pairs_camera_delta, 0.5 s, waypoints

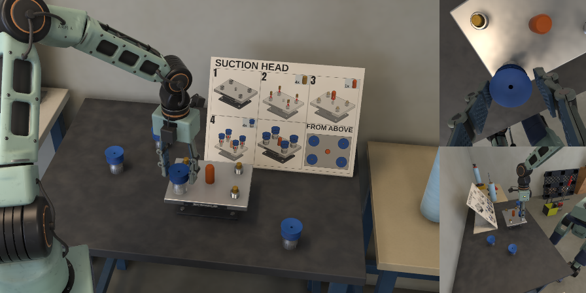R -99 61 1432, 0 77 64, 93 24 -29, 61. Base. Camera 1930, 0 -77 -64

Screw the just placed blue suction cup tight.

position x=+0 y=-1 z=+0 rotation rx=+0.1 ry=-8.7 rz=-7.3 grip=-20 | base forward=+0 left=+0 turn_left=+0.0
